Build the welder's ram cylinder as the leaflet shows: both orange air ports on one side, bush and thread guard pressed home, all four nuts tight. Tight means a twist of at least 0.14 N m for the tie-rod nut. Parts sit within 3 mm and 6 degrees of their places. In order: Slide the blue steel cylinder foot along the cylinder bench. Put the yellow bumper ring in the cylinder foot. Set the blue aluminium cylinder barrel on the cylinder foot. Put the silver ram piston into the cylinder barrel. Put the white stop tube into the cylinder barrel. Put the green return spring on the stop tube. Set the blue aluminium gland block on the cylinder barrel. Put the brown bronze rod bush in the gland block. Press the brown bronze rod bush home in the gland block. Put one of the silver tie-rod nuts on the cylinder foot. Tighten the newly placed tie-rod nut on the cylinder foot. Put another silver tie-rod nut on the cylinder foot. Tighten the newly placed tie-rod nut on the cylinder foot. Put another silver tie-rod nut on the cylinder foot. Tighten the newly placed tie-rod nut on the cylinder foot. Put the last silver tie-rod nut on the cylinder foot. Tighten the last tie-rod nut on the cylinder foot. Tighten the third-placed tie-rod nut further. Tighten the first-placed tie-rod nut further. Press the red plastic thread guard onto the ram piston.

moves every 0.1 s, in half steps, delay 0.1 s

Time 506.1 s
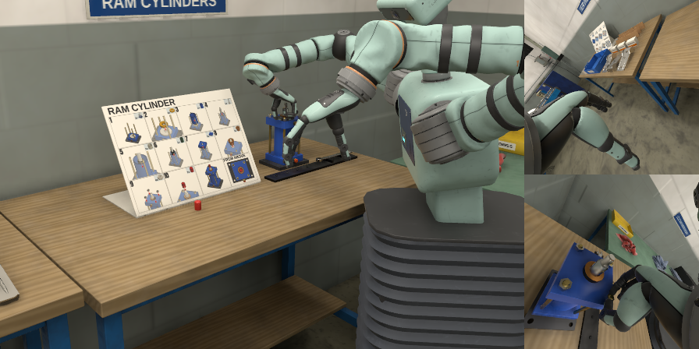C519 R518605679500600500600500504002t515528589i516549591m506536560e564548690 L523567463500600500596500527081t513510603i518411604m503410605e618527451

R502496500500602500500t502510495i502488493m500500497
R502496500500602500500t501508496i501489494
R502496500500602500500t502507497i502491495m500500497
R502496500498596502500t501506498i501492496
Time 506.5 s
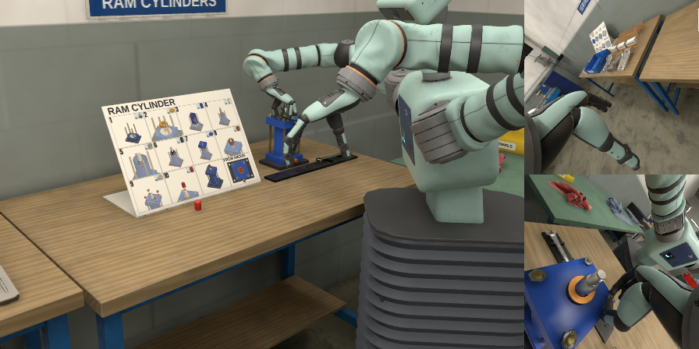C519 R518605679501600501573500432002t514528589i515548591m506536557e572556695 L523567463500600500596500527081t513510603i518411604m503410605e618527451

R500496500498582502500t501505498i501494496m500500497
R500496500500548502500t501504498i500495497
R502496500500516502500t502503499i501496498m500501498
Rt502502499
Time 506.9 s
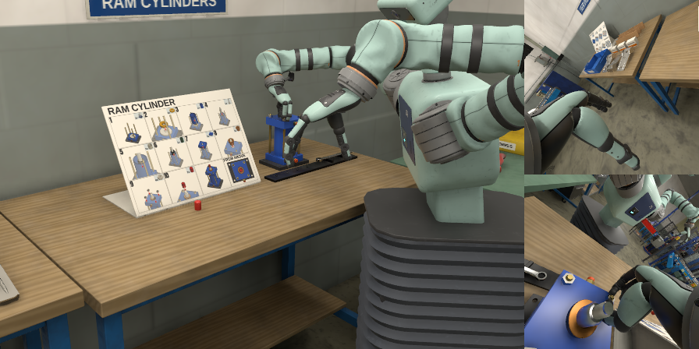C519 R518605679501600501533500405002t514528590i515548592m506536554e579556697 L524567463500600500596500527081t513510603i518411604m503410605e618527451

Ri501497498
Rt501501500i500498499
R502496500t500501500i500499500
R502496500498492502500t499500500i500501500
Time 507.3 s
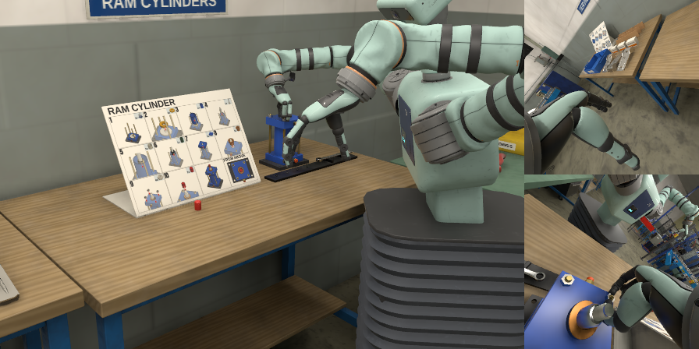C519 R518605679501600500532500405003t514527590i516548592m506537553e579556698 L523567463500600500596500527081t513510603i518411604m503410605e618527451

R502496500498464502500t500499500
R502498500500432502500t500498500i499502500
R504498497500412502500t500497500i499503500
R504498497500402500500t500495501i499507500m500499502
